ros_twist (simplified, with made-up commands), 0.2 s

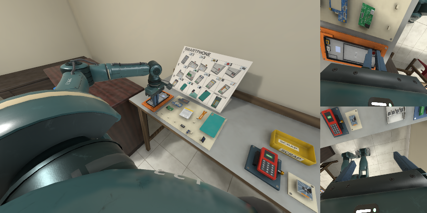R 330 -340 259, 0 0 -100, 0 -100 0, 110. L 438 406 38, 0 -1 -100, -100 -6 0, 11. Base. Camera 91 56 460, 54 49 -68, 67 -74 0

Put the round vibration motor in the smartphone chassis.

right_twist: {linear: {x: 0.000, y: 0.000, z: 0.000}, angular: {x: 0.00, y: 0.00, z: 0.00}}
right_gripper: {position: 0.110}
left_twist: {linear: {x: 0.002, y: 0.033, z: -0.003}, angular: {x: 0.01, y: -0.01, z: -0.18}}
left_gripper: {position: 0.009}
cmd_vel: {linear: {x: 0.000, y: 0.000}, angular: {z: 0.00}}
